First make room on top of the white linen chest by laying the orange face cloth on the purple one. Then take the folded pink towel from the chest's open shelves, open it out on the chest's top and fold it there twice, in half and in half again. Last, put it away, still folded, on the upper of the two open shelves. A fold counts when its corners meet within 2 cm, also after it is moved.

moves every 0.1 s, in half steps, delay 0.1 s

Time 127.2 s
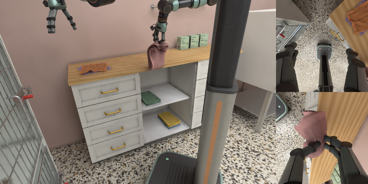C526 R528543539488593536441465573003t500489643i512511647m488509647e612480536 L404509465500600500541500591126t500575645i512426647m488426647e466477422

R465468525494466482500
R473476531496466484500
R479484536496468484500
R483486538496468484500
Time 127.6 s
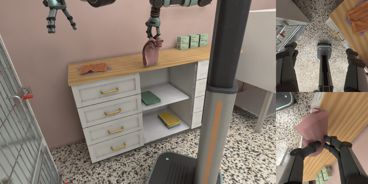C526 R522538546493595530422476557003t500490643i512511647m488509647e604479543 L404509465500600500541500591126t500575645i512426647m488426647e466477422

R487488540496466486500
R489490540498464486500
R489492540498466486500
R489492538498466486500
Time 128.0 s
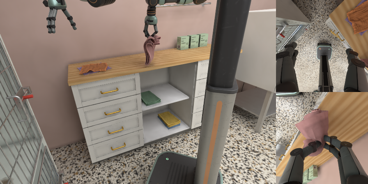C526 R519537555496596526408487536002t500490643i512511647m488509647e600476547 L404509465500600500541500591126t500575645i512426647m488426647e466477422

R493492538498466486500
R493494538498464486500t500523487
R495494534498464486500
R497496530498466486500
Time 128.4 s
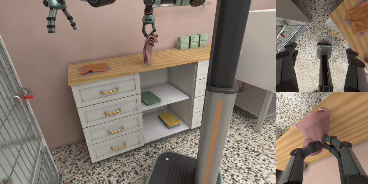C526 R517536563500597524401497511002t500491643i512511647m488509647e596480547 L404509465500600500541500591126t500575645i512426647m488426647e466477422

R499498528498466486500i500477488
R503504526498464488500
R507512524498464488500
R513520524498464488500
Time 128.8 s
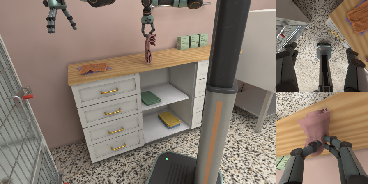C526 R517538570504597522401507486001t500491643i512511647m488508647e594483546 L404509465500600500541500591126t500575645i512426647m488426647e466477422

R521530524498466488500
R531538525498470488500
R545542523498482486500
R558542521500494484500
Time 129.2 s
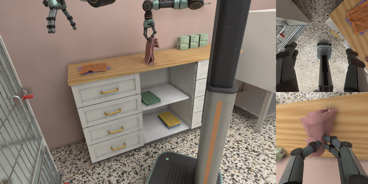C526 R525547577510597521408517466001t500491643i512510647m488508647e596483545 L404509465500600500541500591126t500575645i512426647m488426647e466477422

R562540519502500484500
R564538519502502486500t500523487
R560540519502502488500
R558546519502500492500
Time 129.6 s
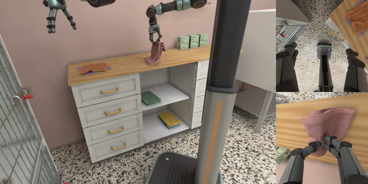C526 R537556581519596522409526467001t500491643i512510646m488508647e600481544 L404509465500600500541500591126t500575645i512426647m488426647e466477422

R550548515500498500500
R544550513498500504500
R534556509496500510500
R524560505496498514500
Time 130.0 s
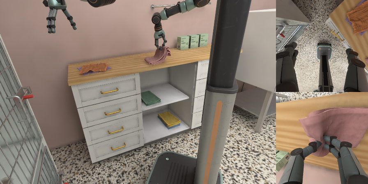C526 R545568584516596521408523467001t500491643i512510647m488508647e604480543 L404509465500600500541500591126t500575645i512426647m488426647e466477422

R516558502494498520500
R512556500491498526500
R516548502493496526500
R524538505498496520500i500477488m500477487
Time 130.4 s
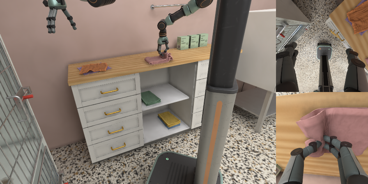C526 R548580585500599516407505464001t500492643i512510647m488509647e607481540 L404509465500600500541500591126t500575645i512426647m488426647e466477422

R538522511502500506500
R554512515504502494500
R562508519508502486500
R558504521508500482500
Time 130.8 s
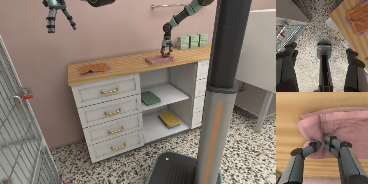C526 R557583589500598519407507465001t500492642i512510647m488509647e609478540 L404509465500600500541500591126t500575645i512426647m488426647e465477422

R546502515506500482500
R532502509504502486500
R518502502504502492500
hold
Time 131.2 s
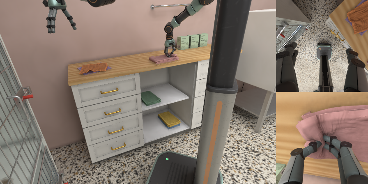C526 R563583591509597522407516466001t500491643i512510646m488509647e609478540 L404509465500600500541500591126t500575645i512426647m488426647e466477422

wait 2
R506502498
R508498498498500496500
R510490500498500492500
R512478502496502484500
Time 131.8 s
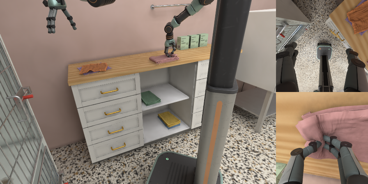C526 R564583592511597522408518466001t500491643i512510646m488508647e609478541 L404509465500600500541500591126t500575645i512426647m488426647e466477422

R512464504493504476500
R512458504489504470500
R510458502489504466500
R504474500489504466500
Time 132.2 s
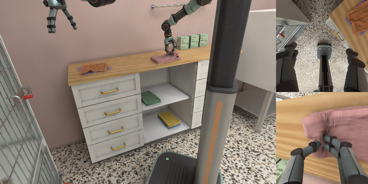C526 R567576593528595515411532467001t500491643i512510646m488508646e604481542 L404509465500600500541500591126t500575645i512426647m488426647e465477422

R498492498491504470500
R490512494492502480500
R482530490496500488500
R476536485498500498500
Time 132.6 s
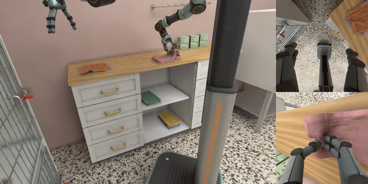C526 R566576593546589508418545466001t500491643i512510646m488508646e592495537 L404509465500600500541500591126t500575645i512426647m488426647e466477422

R474530485502498510500
R480520488506498516500
R486512490504498516500
R492506492502498512500
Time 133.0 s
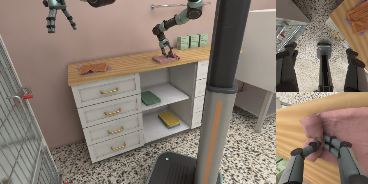C526 R561583590540591510415541466001t500491643i512509646m488508646e592497535 L404509465500600500541500591126t500575645i512426647m488426647e466477422

hold
hold
hold
R500502498500500506500
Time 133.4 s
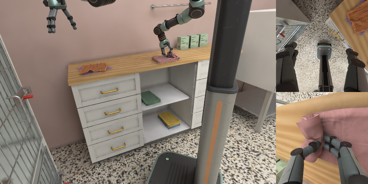C526 R560583590537592511414538466001t500491643i512509646m488508646e593496535 L404509465500600500541500591126t500575645i512426647m488426647e465477422

R500502498498500510500t500518490i500483491m500483491
R502500498498500512500t500500498i500500497m500501497
R500502498498500514500t500482502i500517500m500518500
R502502498498500512500t500478503i500521501m500522501
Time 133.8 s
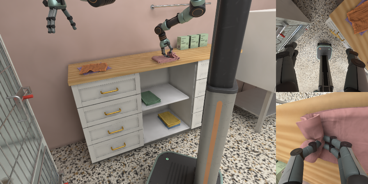C526 R560583590531595510412532466005t500489642i512511646m488510646e597493537 L404509465500600500541500591126t500575645i512426647m488426647e466477422

R502500498498500512500t500477503i500521501m500522501
R500498498498500512500t500483502i500518501m500519501
R500498496498500512500t500489500i500515500m500516500
R502500496498500512500t500498500m500512500
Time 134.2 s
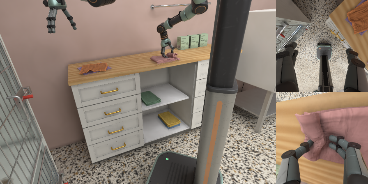C526 R560583590523597508410525465049t500464646i512530646m488530646e600489538 L404509465500600500541500591126t500575645i512426647m488426647e465477422

R502500496498500512500t500506499i500498500m500498500
R500500498500500512500t500519497i500486499m500486499
R500500498500500510500t500528492i500477496m500477496
R504498498498500510500t500527490i500477494m500477494
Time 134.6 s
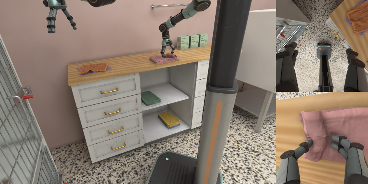C526 R560583590514599507408515465026t500479643i512522645m488522644e603485540 L404509465500600500541500591126t500575645i512426647m488426647e465477422

R504498498498500510500t500516495i500484496m500484496
R504498498500500510500t500504500i500492499m500492499
R504496498500500510500t500499503i500497501m500497501
R502490498496500504500t500497503i500498501m500498501
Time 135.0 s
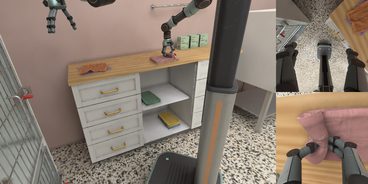C526 R560583590507600506407509464013t500486641i512516644m488515644e605481541 L404509465500600500541500591126t500575645i512426647m488426647e466477422

R502482500492500496500t500497502
R502468502486500488500i500499500m500499500
R508456504478502484500t500499501i500499500m500499500
R522446508470502487500t500499501i500500501m500500501
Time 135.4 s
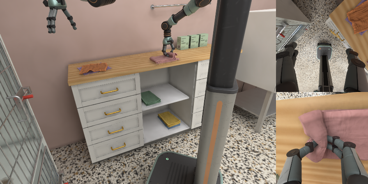C526 R561577591514599496407511464017t500481644i512516646m488516645e602480544 L404509465500600500541500591126t500575645i512426647m488426647e466477422

R538444511466502495500t500499501
R540458509468502509500
R534478505472504521500
R528490503475506525500
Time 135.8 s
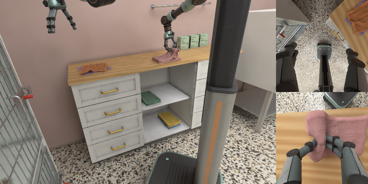C526 R567570593510596474407501464019t500480645i512516647m488516646e599476547 L404509465500600500541500591126t500575645i512426647m488426647e466477422

R526494503477506527500t500497500i500506500m500506500
R522496500483506532500t500489500i500514500m500514500
R520496498491506536500t500489500m500514500
R520496498497506536500i500509500
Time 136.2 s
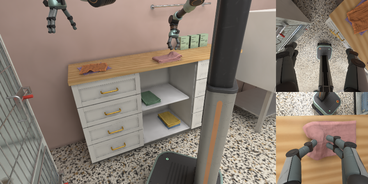C526 R571569593488591460408474470033t500474645i512524647m488524646e597478548 L404509465500600500541500591126t500575645i512426647m488426647e465477422

R522496498501506536500m500504500
R520498496505508536500
R520498496511510536500
R518498496515510534500
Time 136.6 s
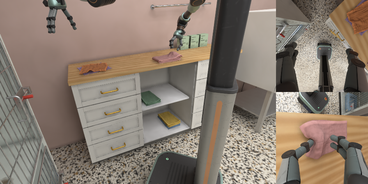C526 R575569594461584463417450474044t500469645i512530647m488530646e600478546 L404509465500600500541500591126t500575645i512426647m488426647e465477422

R518496496517510532500
R518496496519510530500
R518496494521510528500
R518498494519510528500
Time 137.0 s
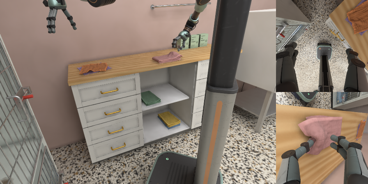C526 R578568594440577477429436472045t500469645i512530647m488530646e608476542 L404509465500600500541500591126t500575645i512426647m488426647e465477422

R518498496517510526500
R512498498516508518500
R508496496510506508500
R502496496506504504500
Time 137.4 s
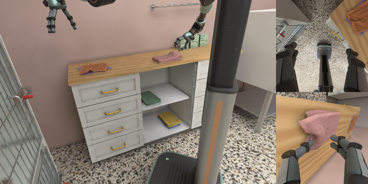C526 R581568595428568490437429468045t500469645i512530647m488530646e611478539 L404509465500600500541500591126t500575645i512426647m488426647e465477422

hold
hold
hold
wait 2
R500496494
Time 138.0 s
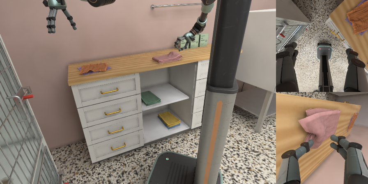C526 R581568595427568492438429468045t500469645i512530647m488530646e611478539 L404509465500600500541500591126t500575645i512426647m488426647e465477422

hold
R500494494
hold
hold
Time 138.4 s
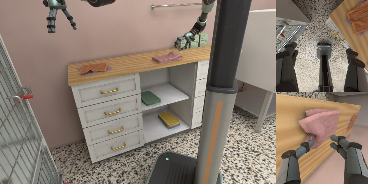C526 R581568594427568492438429468045t500469645i512530647m488530646e612477539 L404509465500600500541500591126t500575645i512426647m488426647e465477422

R504500496498500498500t500503500i500496500m500496500
R506502494494500494500t500504500i500495500m500495500
R510506492490500486500t500504500
R512510490488500480500t500507499i500495499m500495499
